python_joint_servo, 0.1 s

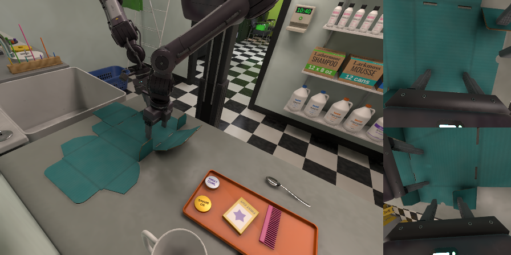R joints 59 39 -92 97 -51 -12 139, 412 -45 55, 2 39 -92, -1 -92 -39, 50. L joints 81 10 -127 70 -43 8 64, 499 46 16, 0 -14 -99, -100 1 0, 80. Torso joints 931. Base. Camera 914 422 475, -69 -37 -62, -53 84 9
right.servo_j([1.037, 0.674, -1.612, 1.695, -0.892, -0.216, 2.426])
right.gripper.move(0.050)
left.servo_j([1.421, 0.182, -2.223, 1.218, -0.755, 0.141, 1.114])
left.gripper.move(0.080)
torso.move(0.931)
base.move(0.000, 0.000, 0.000)

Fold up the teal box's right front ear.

right.servo_j([1.119, 0.707, -1.583, 1.754, -1.028, -0.240, 2.489])
left.servo_j([1.390, 0.170, -2.234, 1.178, -0.733, 0.145, 1.100])
torso.move(0.930)
base.move(0.000, 0.000, 0.001)
